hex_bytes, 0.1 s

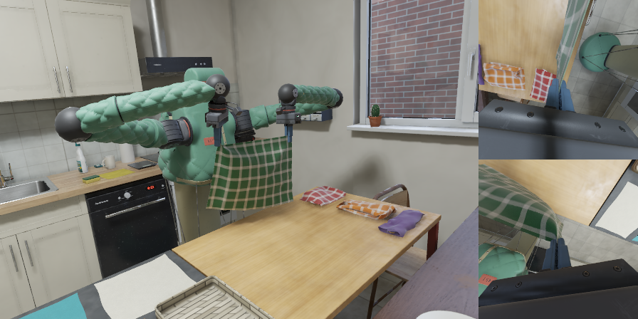R -98 192 1130, -11 98 15, -29 11 -95, 2. L 209 248 1379, -4 100 -7, -65 3 76, 2. Base. Camera 707, -2 23 97, 100 8 0

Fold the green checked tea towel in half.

7E57EC84B8137F4793FFF7EE82F7DD7F77C7820FEE800800800
